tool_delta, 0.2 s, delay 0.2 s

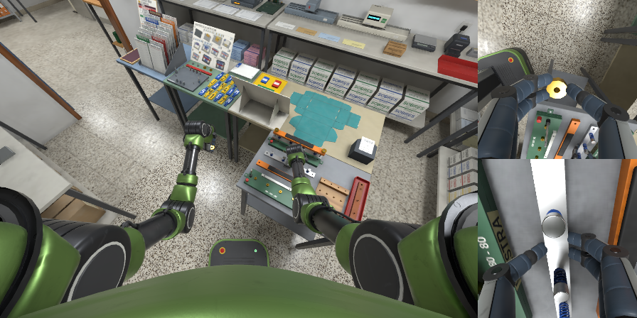R 313 945 515, 0 100 -1, -50 -1 -87, 23, tips 0 -21 144, 12 20 146, -12 20 146. L -150 779 526, 0 100 0, 37 0 93, 18, tips 0 20 145, 12 -15 147, -12 -17 146. Base. Camera 961, 0 87 50, 100 0 0

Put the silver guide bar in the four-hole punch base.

R501505433500500500485t500530484i500475489m500476490 L500500500500500500485t500490497i500509497m500509497 B500500500
